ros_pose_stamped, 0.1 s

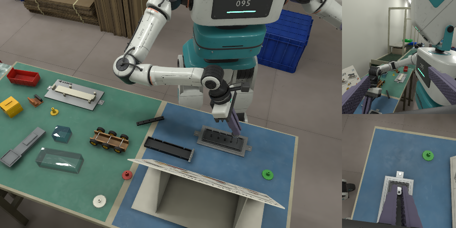R 442 -23 96, 17 42 -89, 92 -39 0, 9. L 288 245 482, -10 -99 -10, -98 8 20, 128. Camera 1033 -309 982, -61 5 -79, 7 100 1
right_pose: {position: {x: 0.4417, y: -0.0233, z: 0.0961}, orientation: {x: -0.811, y: -0.537, z: -0.193, w: 0.131}}
right_gripper: {position: 0.0090}
left_pose: {position: {x: 0.2885, y: 0.2453, z: 0.4818}, orientation: {x: 0.549, y: -0.496, z: 0.399, w: 0.541}}
left_gripper: {position: 0.1280}

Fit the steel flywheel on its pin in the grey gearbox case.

right_pose: {position: {x: 0.4465, y: -0.0117, z: 0.0911}, orientation: {x: -0.810, y: -0.536, z: -0.195, w: 0.131}}
right_gripper: {position: 0.0000}
left_pose: {position: {x: 0.2882, y: 0.2453, z: 0.4821}, orientation: {x: 0.549, y: -0.496, z: 0.399, w: 0.542}}
